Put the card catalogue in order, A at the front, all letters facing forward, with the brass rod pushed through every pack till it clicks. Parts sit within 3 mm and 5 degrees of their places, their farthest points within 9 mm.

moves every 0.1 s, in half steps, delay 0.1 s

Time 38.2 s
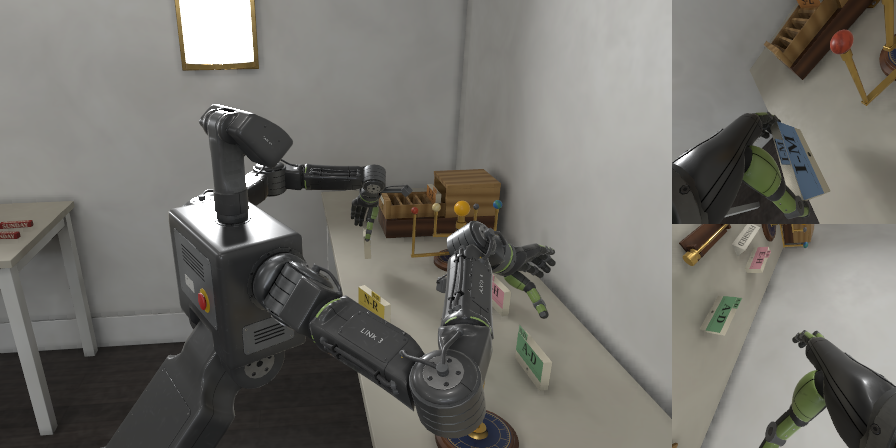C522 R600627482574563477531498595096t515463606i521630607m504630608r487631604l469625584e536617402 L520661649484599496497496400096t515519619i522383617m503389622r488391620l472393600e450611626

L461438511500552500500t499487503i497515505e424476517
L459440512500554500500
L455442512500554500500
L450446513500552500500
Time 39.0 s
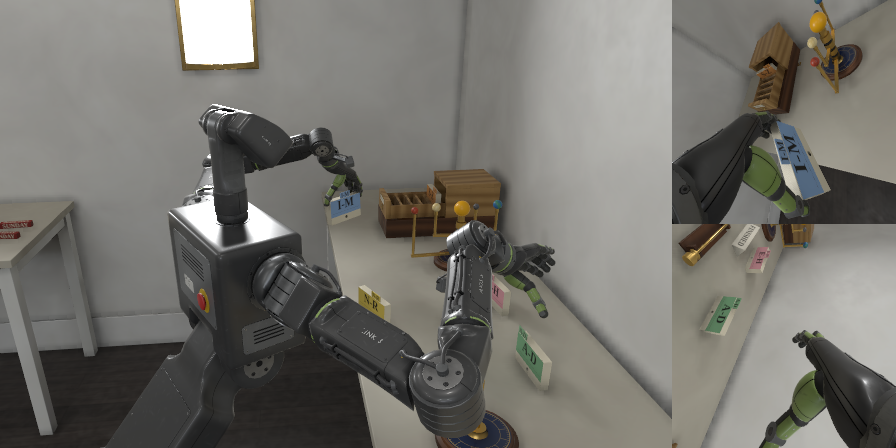C522 R600627482574563477531498595096t515463606i521630607m504630608r487631604l469625584e537618402 L501638655486599509426496433096t515518620i522383617m503389621r488391620l472393600e415606631

L447484515500542500500t499489503i496516506
L459492512500530500500
L477498506500518500500
L490498503
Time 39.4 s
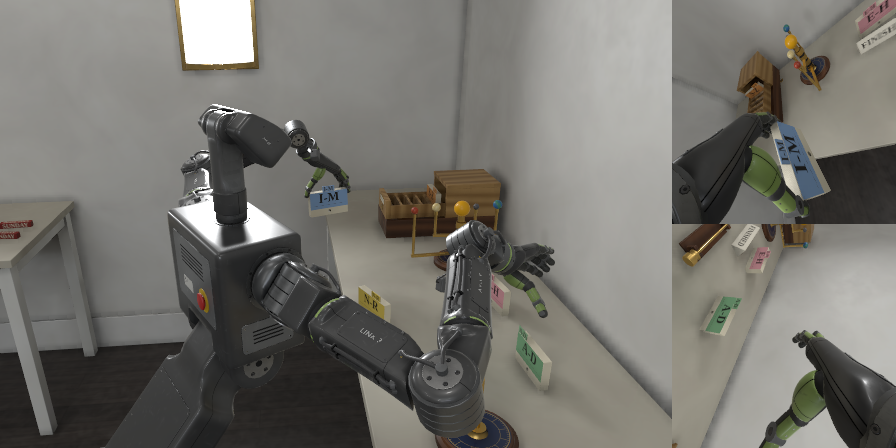C522 R600627482574563477531498595096t515463606i521630607m504630608r487631604l469625584e537618402 L490635658490599512409496459096t515519619i522383617m503389622r488391620l472393600e402609629

Lm504504501
hold
hold
hold
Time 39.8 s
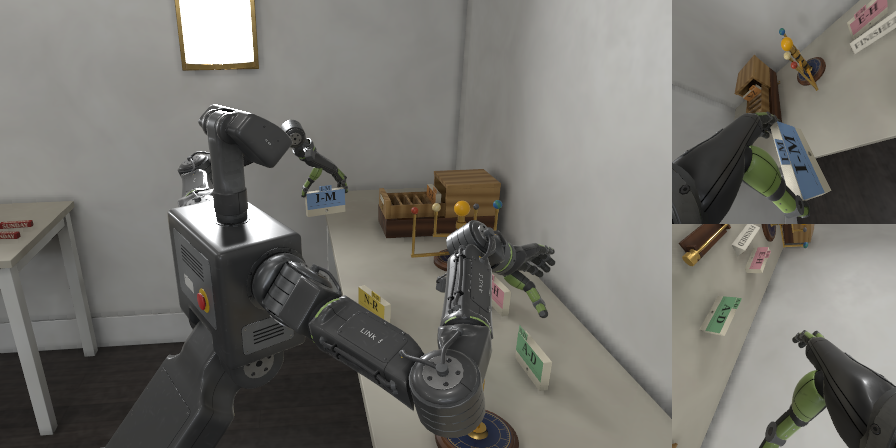C522 R600627482574563477531498595096t515463606i521630607m504630608r487631604l469625584e537618402 L489635659491599513408496462096t515519619i522383617m504389622r488391620l472393600e401609628

hold
L500496497
Lt498489503i496517506
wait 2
B500501499
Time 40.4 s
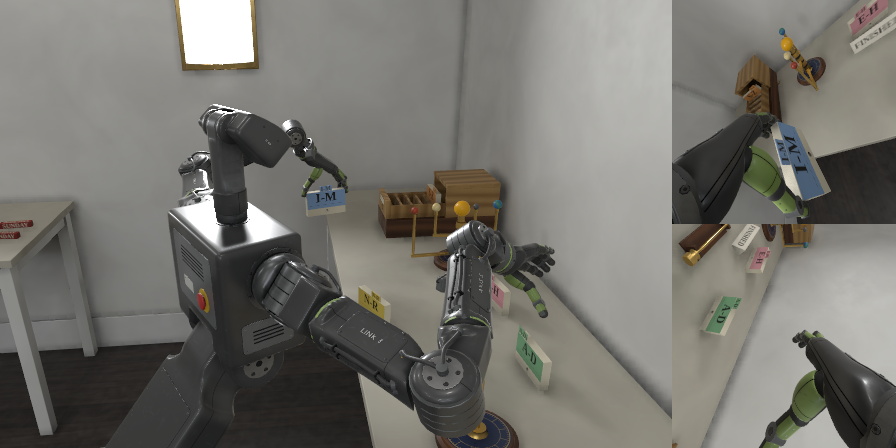C522 R600627482574563477531498595096t515463606i521630607m504630608r487631604l469625584e537618402 L489635659491599513408496462096t515519619i522384618m504389622r488391620l472393600e401609628

B500506495
Lt500489503 B499512490
B498518484
B498524479
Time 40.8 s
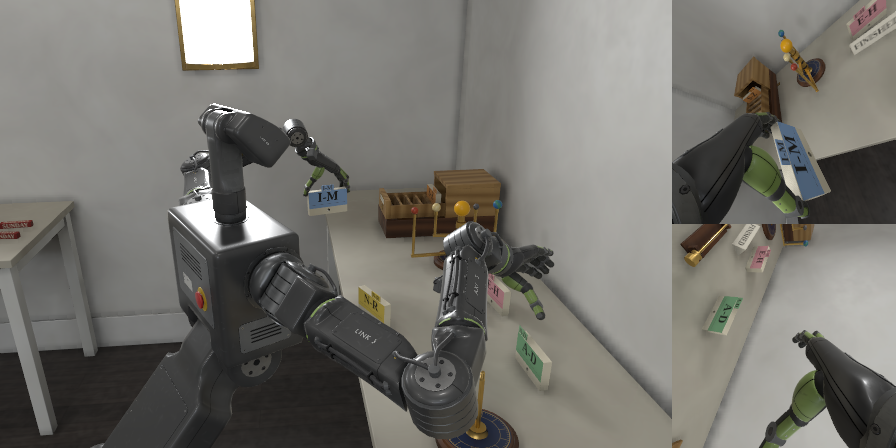C522 R598627481574563475533498594096t515463606i521630607m504630608r487631604l469625584e534618402 L491635660491599513407496464096t515519619i522384618m504389622r488391620l472393600e402609631

L494500502 B498530474
B497536470
B497541465
B497545460
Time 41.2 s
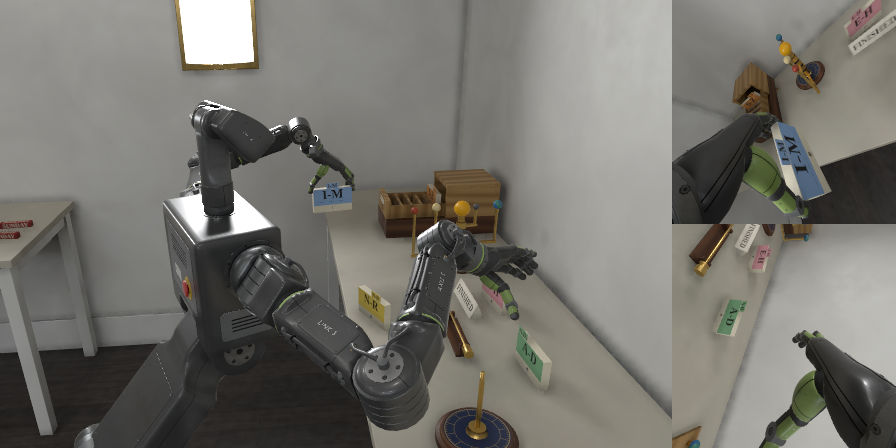C522 R587627480571563469541498591096t515463606i521630607m504630608r487631604l469625584e518618406 L495635667492599514404496472096t515519619i522384618m504389622r488391620l472393600e404609644

B497550456
B497554454
Li495518506 B497557451
B497561447
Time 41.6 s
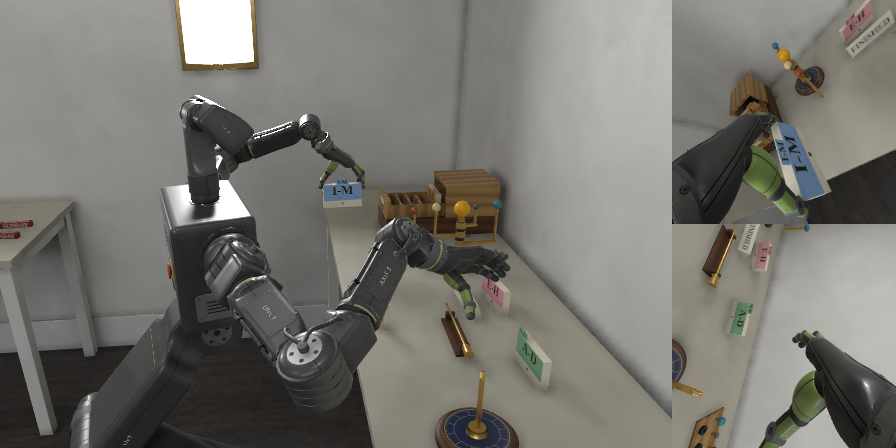C522 R569627479567563460553498585096t515463606i521630607m504630608r487631604l469625584e492618415 L504635677494599515401496485096t515519619i522384618m504389622r488391620l472393600e410609665

B497563445
Li496517506 B497566443
B497567442
B497568441
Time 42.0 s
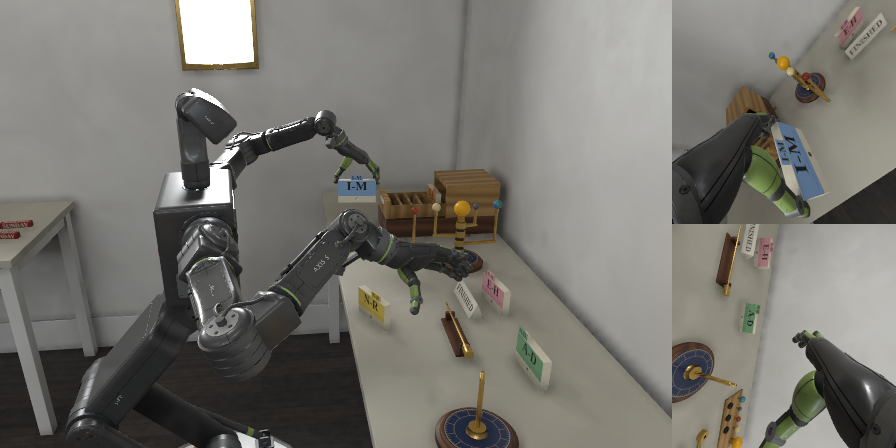C522 R548627481559563449567498575096t515463606i521630607m504630608r487631604l469625584e462618431 L517635687496599515400496502096t515519619i521384618m504389622r488391620l472393600e422609692

B497568441
B496568441
B496568441
B497566442
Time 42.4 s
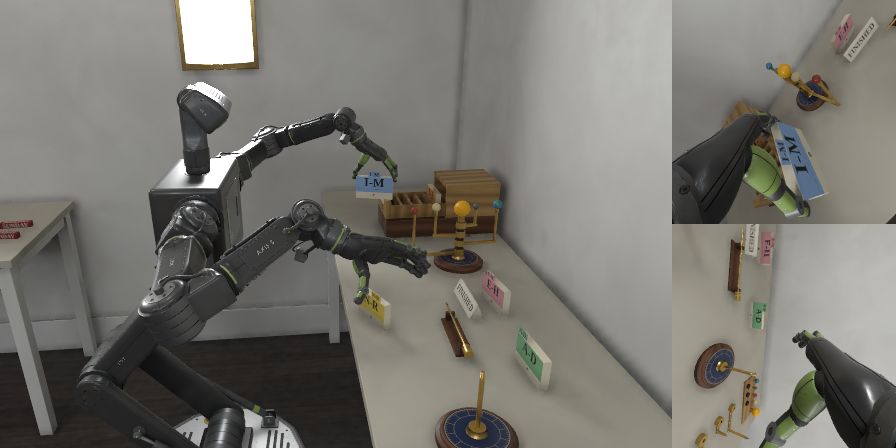C522 R525626488549563439579498561096t515463606i521630607m504630608r487631604l469625584e432618454 L532635696499599516402496520096t515519619i521384618m504389622r488391620l472393600e440609717

B497564444
B497562447
B497559449
B497555452
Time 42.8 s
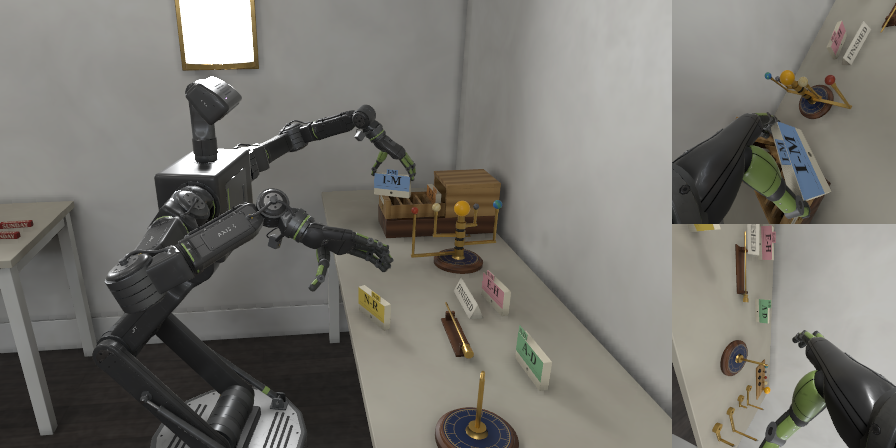C522 R506626498538563432588498547096t515463606i521630607m504630608r487631604l469625584e407618480 L548635702502599515407496536096t515519619i521384618m504389622r488391620l472393600e461609738

B497552455
B497548459
B497543463
B497537467
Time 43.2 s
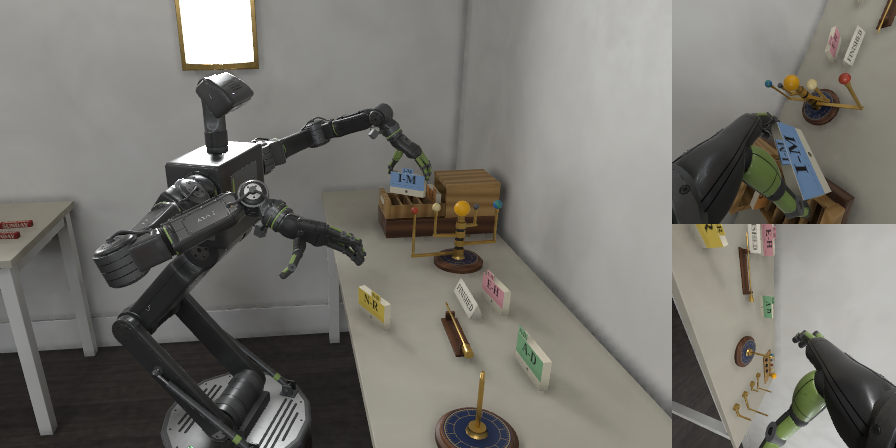C522 R492626508528563427594498535096t515463606i521630607m504630608r487631604l469625584e392618504 L561635705504599515413496548096t515519619i521384618m504389622r488391620l472393600e481609753

B498532472
Lt498489503i497518506m505504500 B498527477
B498521482
B499514487
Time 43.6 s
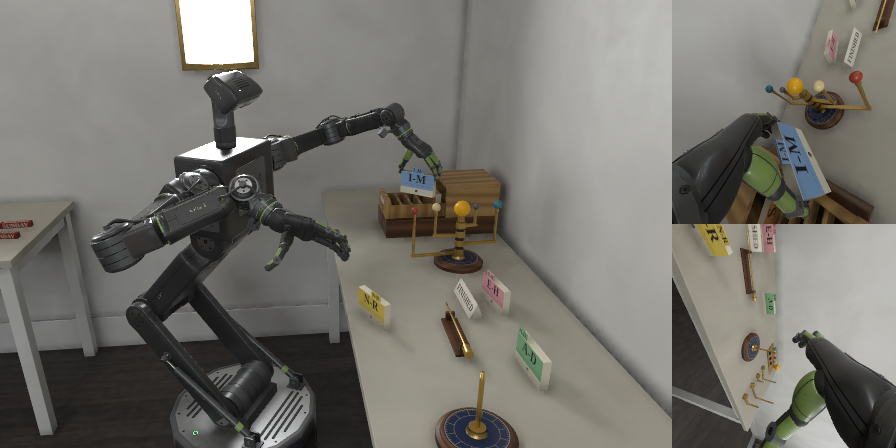C522 R485626515522563425596498527096t515463606i521630607m504630608r487631604l469625584e383618521 L569635705505599515417496555096t515519619i521384618m504390622r488391620l472393600e494609760

B499508493
hold
hold
hold
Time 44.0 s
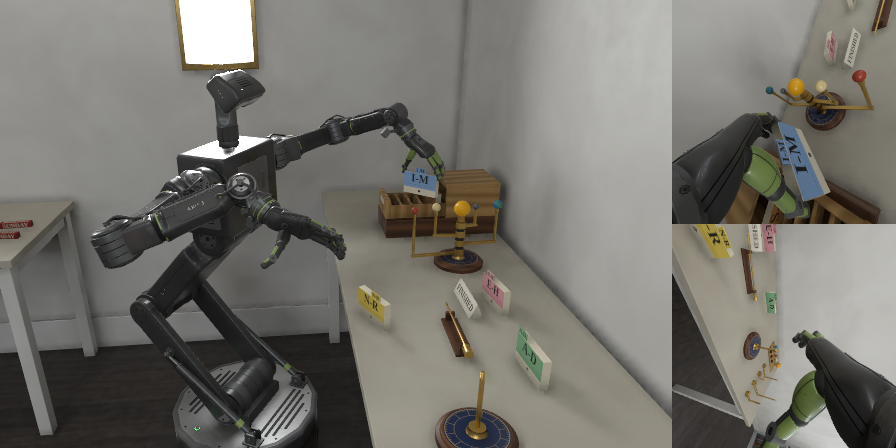C522 R483626516521563425597498525096t515463606i521630607m504630608r487631604l469625584e381618526 L571635705505599515418496557096t515519619i522384618m505390622r488391620l472393600e498609762

hold
hold
L494500519500506500500
L485502538500514500500
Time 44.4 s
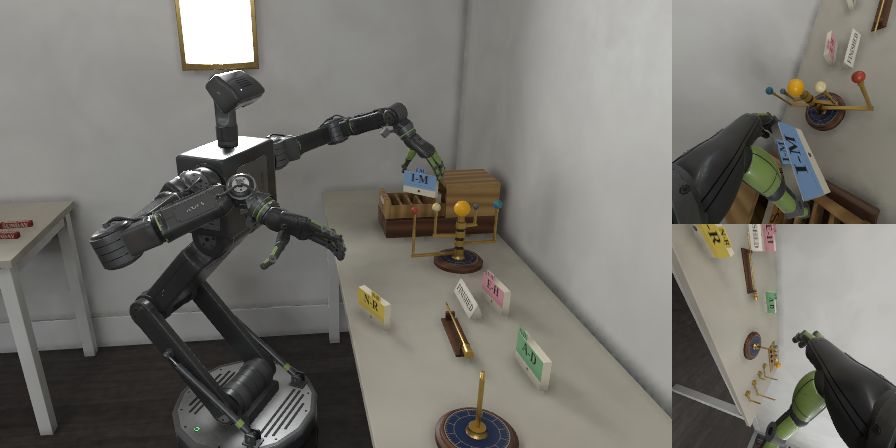C522 R483627516521563425597498525096t515463606i521630607m504630608r487631604l469625584e381618525 L571635705505599515418496557096t515519619i522384618m505390622r488391620l472393600e498609762

L478502555500528500500t500489503m503504501
L473504566500542500500
L473506573500550500500
L472506574500554500500
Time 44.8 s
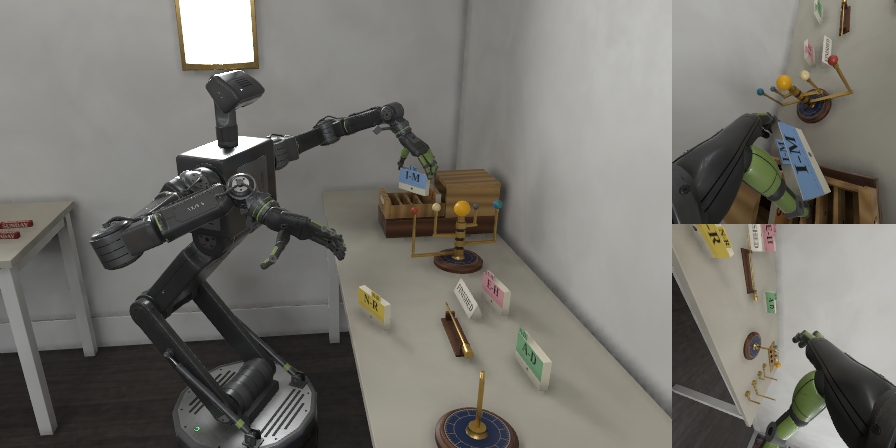C522 R483627516521563425597498525096t515463606i521630607m504630608r487631604l469625584e381618525 L566637717509599513435496576096t515519619i522384618m505390622r488391620l472393600e490611768

L472508574500554500500
L473508573500552500500
L477508571503550500500
L479512567503546500500
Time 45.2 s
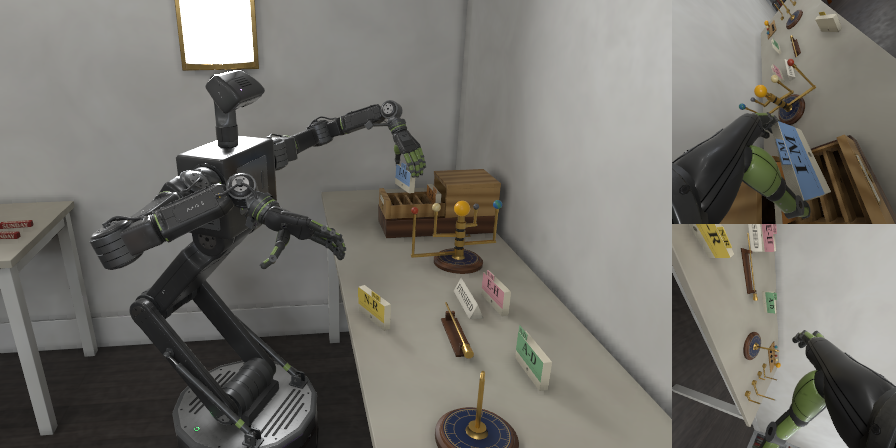C522 R483626516521563425597498525096t515463606i521630607m504630608r487631604l469625584e381618525 L560639733513599508469497595096t515519619i522384618m505390622r488391620l472393600e483613773

L489522547501532502500
L501528529500516500500
L504520512
L500508503
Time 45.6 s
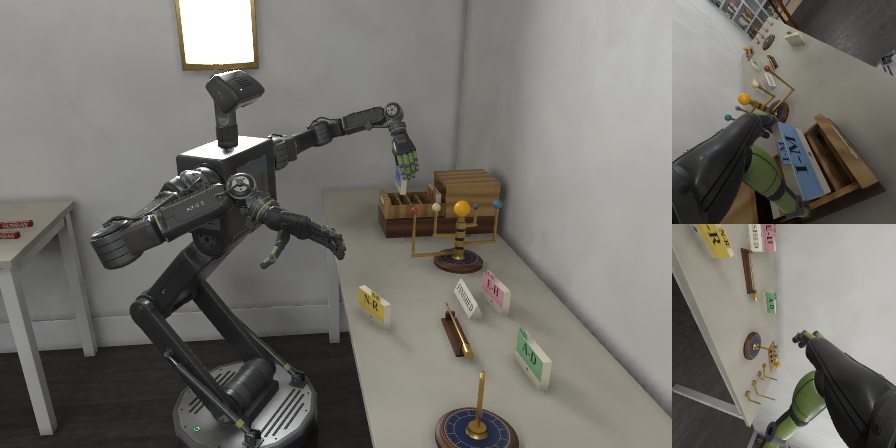C522 R483626516521563425597498525096t515463606i521630607m504630608r487631604l469625584e381618525 L559644743515599505489497599096t515519619i522384618m505390622r488391620l472393600e482613773

L499500498
hold
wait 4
L498496497
hold
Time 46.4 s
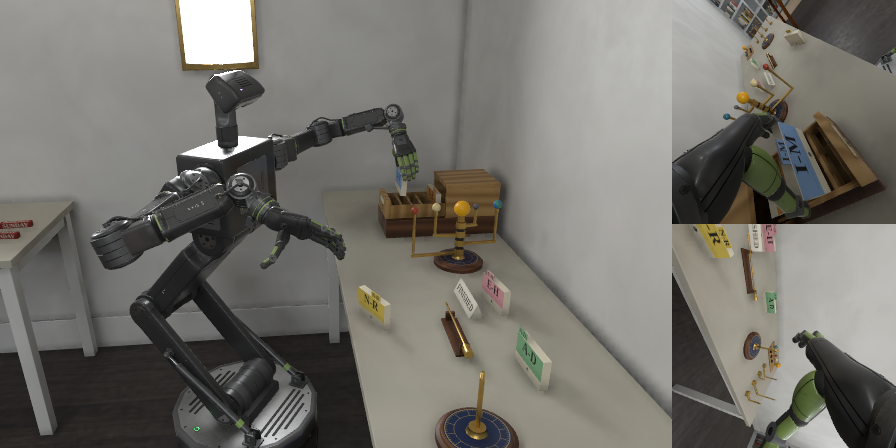C522 R483626516521563425597498525096t515463606i521630607m504630608r487631604l469625584e381618525 L559645743515599505489496599096t515519619i522384618m505390622r488391620l472393600e482613773

hold
hold
L519504499500498497500
L540512501501496494500t500489503i497518506m502504501
